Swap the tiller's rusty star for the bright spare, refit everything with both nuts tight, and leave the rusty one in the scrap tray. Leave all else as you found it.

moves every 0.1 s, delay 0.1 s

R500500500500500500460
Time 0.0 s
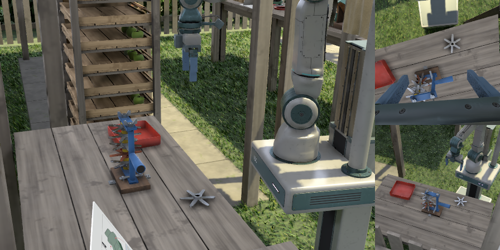C522 R503602595500600500518500402110e590534600

R496502500500503500460
R491506500500509500460
R485510501500514500481
R482512501500518500500
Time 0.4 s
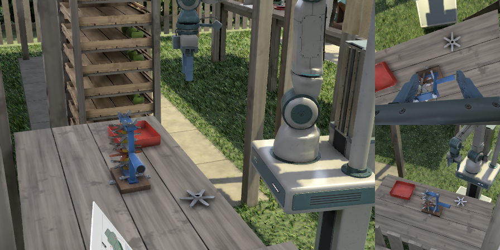C522 R500603595500600500511500401058e588534600

R480513501500520500500
R479514500500520500500
R479514500500520501500
R479514500500520501500
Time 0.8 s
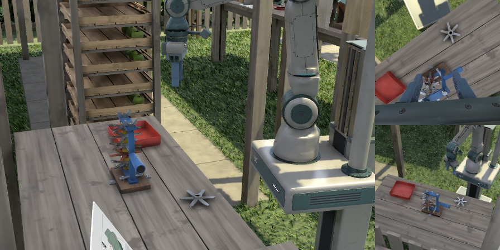C522 R492609595500600500484500401056e580534601

R480514501500520500500
R480514501500520500500
R480514501500520500500
R480513500500520501500
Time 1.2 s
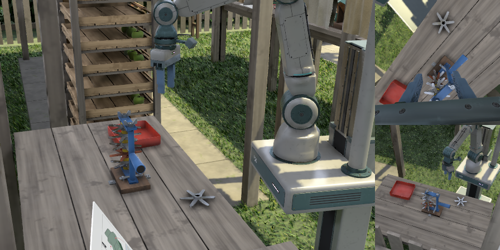C522 R484615596500600500457500410056e571536602

R479513500500520501500
R480514500500520500500
R480514500500520500500
R480514501500520500500
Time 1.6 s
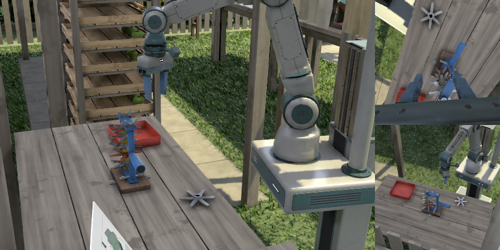C522 R476620596500600500433500426056e562538602

R479514500500520501500
R480514500500520500500
R480514501500520500500
R480514501500520500500
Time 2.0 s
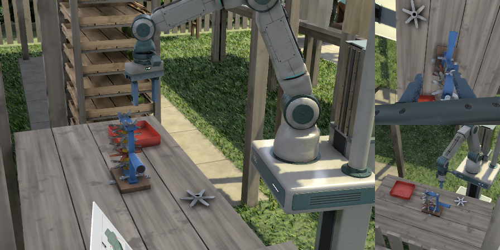C522 R468626596501600500415501447056e553542602

R480514500500520501500
R480514500500520501500
R483515500500518501500
R486514501500516500500
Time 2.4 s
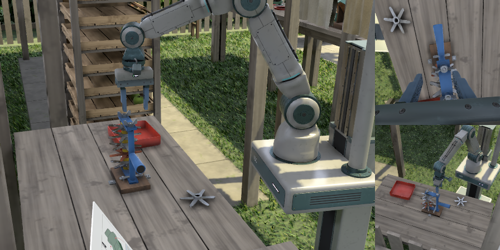C522 R460631596500600500404500473056e544546601

R491509501500511500500
R495504500
R499501500
hold
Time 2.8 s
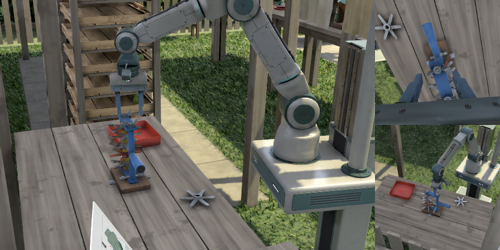C522 R456635596500600500401500486056e540548600

hold
R501504500
R501510500
R501516500500501500500
R500519500
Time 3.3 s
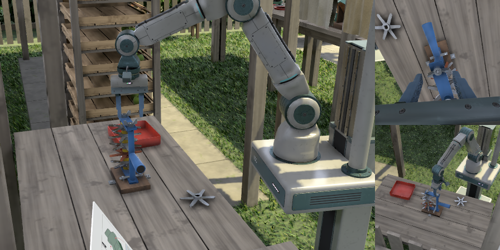C522 R457637596500600500401500486056e539549600

R500515499
R500510499
R500504500
hold
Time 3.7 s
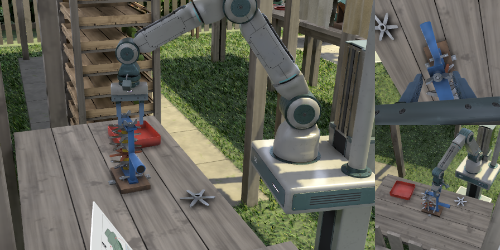C522 R457643596500600500401500486056e538550600

hold
R500499500500500500477
hold
hold
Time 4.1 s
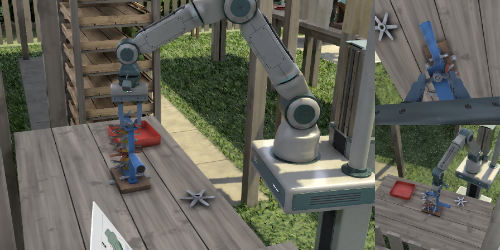C522 R456643596500600500401500486043e538550600

hold
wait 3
R501500500500482500500
R501500500500465500500
R501500500500455500500
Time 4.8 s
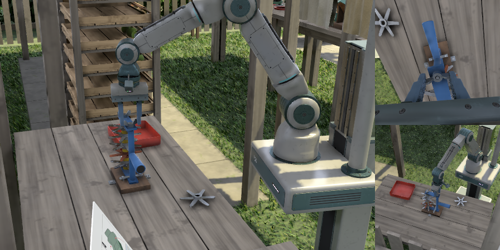C522 R456643596500600500404500472043e538550600

R501500500500457500500
R501500500500472500500
R501500500500488500514
hold
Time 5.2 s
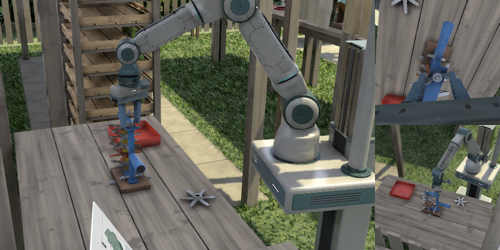C522 R456643596500600500427500431043e537550603

hold
hold
R501499499
R506497494
R509495489
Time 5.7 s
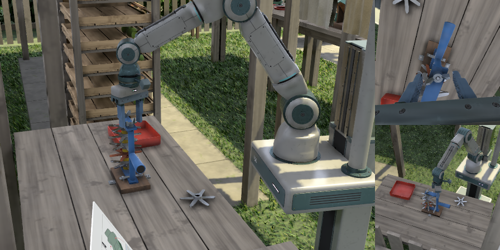C522 R457643596500600500428500430057e538550603

R504496486
R494497490e495503500
R486499501
R483499513
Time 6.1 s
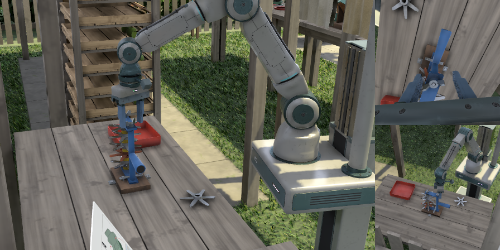C522 R457641591500600500428500430057e539549602

R478499515500499500500
R472500510
R474501496500498500500
R482500482
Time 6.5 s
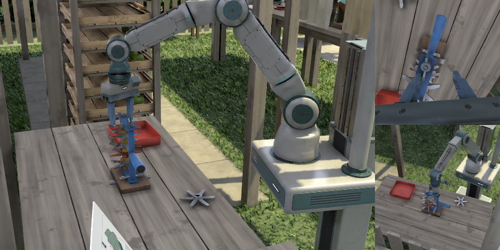C522 R449641596500600500429500430057e532554604

R497499472500498500500
R510499470
R523500477500498501500
R530499488
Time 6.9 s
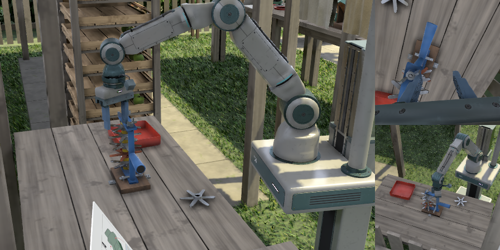C522 R447641586500600500430500428057e529556601

R528499505500499500500
R519499519500499499500
R503500528500499499500
R489500529500499500500
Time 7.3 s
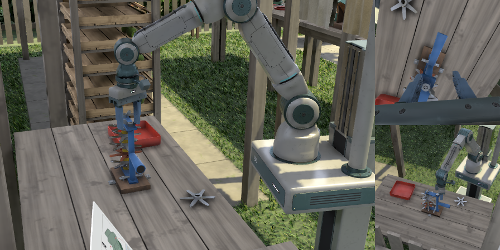C522 R457641589500600500432500427056e537550601

R477500521500499500500
R471500511500499500500
R474500494500498500500
R483500481
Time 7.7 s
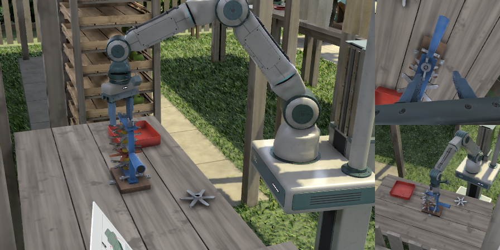C522 R448641596500600500433500426057e532554604

R498500472
R511500471500499500500
R524499478500498500500
R530499489
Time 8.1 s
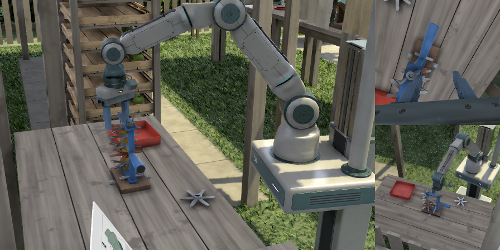C522 R448641586500600500434500424057e530555600

R528499506500499500500
R518500519500499500500
R502500528
R488500528500499500500
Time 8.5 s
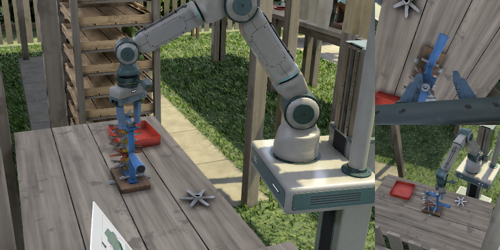C522 R457641588500600500436500423056e538550601

R476500521e482513511
R470500510500498500500
R474500493
R484500479
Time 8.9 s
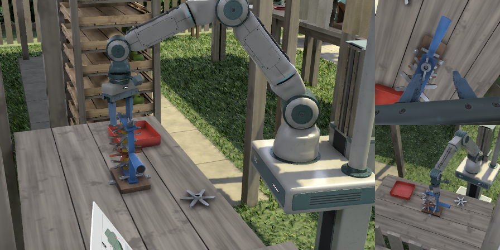C522 R448640595500600500438500422057e532554605

R499499472500499500500
R513499472500498500500
R525499480
R531499490500499500500
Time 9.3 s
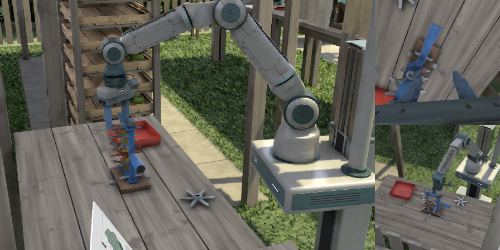C522 R447640587500600500439500421057e530555601

R527499507500499500500
R517500520
R501500528500499500500
R487500528500499499500
